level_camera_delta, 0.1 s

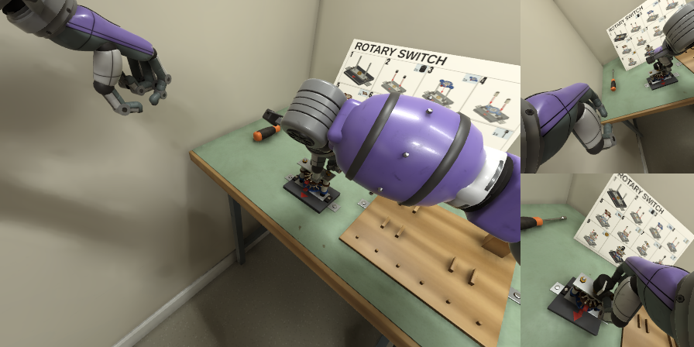R 144 329 359, 4 100 3, 73 -5 68, 8, tips 17 31 106, 18 64 108, 6 44 75, -10 40 65. L -179 159 325, 0 100 0, -49 0 -87, 7, tips 18 -31 107, 18 -63 108, 6 -43 74, -10 -40 66. Base. Head 25 42. Camera 393, 0 67 74, 100 0 0

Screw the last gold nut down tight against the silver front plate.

R496501485500500500499t501500501i500500500m500500500r500500500 L500500499500500500499t500500500i500499500m500500500r500500500 B500500500
